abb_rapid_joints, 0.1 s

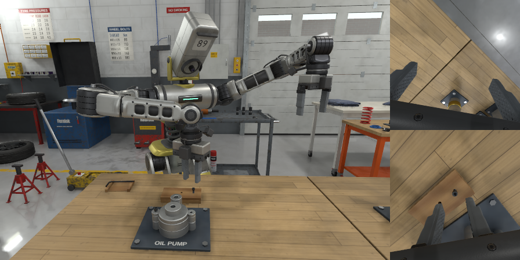R joints 99 41 -101 108 -85 82 -56, 419 -147 81, 0 0 -100, 85 53 0, 33. L joints 124 39 -110 70 -66 101 -151, 511 274 275, 0 0 -100, 0 100 0, 110. Torso joints 339. Base. Camera 986 -417 404, -86 43 -26, 45 89 -1
T_ROB_R: MoveAbsJ [98.7,40.8,-101.3,108.0,-85.2,82.4,-55.8], vmax, fine, tool0;
T_ROB_R: g_MoveTo 33.4;
T_ROB_L: MoveAbsJ [123.8,39.0,-110.1,70.5,-66.4,100.7,-150.8], vmax, fine, tool0;
T_ROB_L: g_MoveTo 110.0;
Set_torso [339.5];
Set_base [0.0,0.0,0.0];

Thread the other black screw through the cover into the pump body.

T_ROB_R: MoveAbsJ [98.8,40.0,-102.5,108.5,-85.5,81.3,-66.9], vmax, fine, tool0;
T_ROB_L: MoveAbsJ [123.9,38.9,-110.1,70.3,-66.4,100.8,-150.9], vmax, fine, tool0;
